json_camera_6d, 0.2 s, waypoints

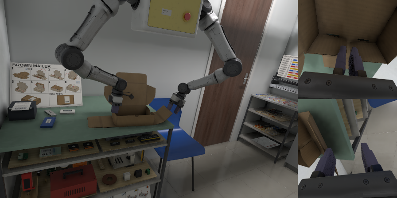R 165 81 1253, -46 88 16, 82 35 45, 56. L -212 72 1105, -19 94 29, 34 34 -88, 11. Base. Camera 1332, 13 -94 -31
{"right": {"position": [0.165, 0.081, 1.253], "rotation": [-0.340, -0.334, 0.879, 0.823, 0.347, 0.450], "gripper": 0.056}, "left": {"position": [-0.212, 0.072, 1.105], "rotation": [0.921, 0.074, 0.384, 0.339, 0.338, -0.878], "gripper": 0.011}, "base": [0.000, 0.000, 0.000]}

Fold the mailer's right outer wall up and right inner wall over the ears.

{"right": {"position": [0.157, 0.077, 1.249], "rotation": [-0.338, -0.336, 0.879, 0.803, 0.384, 0.456], "gripper": 0.057}, "left": {"position": [-0.213, 0.076, 1.107], "rotation": [0.921, 0.073, 0.383, 0.338, 0.339, -0.878], "gripper": 0.013}, "base": [0.000, 0.000, 0.000]}
